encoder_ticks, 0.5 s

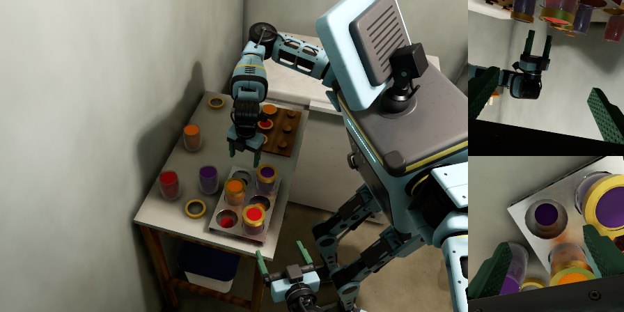R joints 127 45 -106 118 94 -79 26, 435 -186 131, 1 1 -100, -72 69 0, 80. L joints 114 71 -109 108 -6 49 76, 443 197 193, 2 -98 -20, 100 2 0, 100. Torso joints 429. Base. Camera 666 602 1054, -16 -65 -74, -97 23 1
3496,2555,837,3391,3122,1150,2339,80,3342,2858,811,3279,1980,2610,2911,100,429,0,0,2048

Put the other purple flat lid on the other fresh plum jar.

3484,2877,785,3575,3023,1128,2032,80,3337,2855,810,3276,1982,2611,2905,100,432,0,0,2048
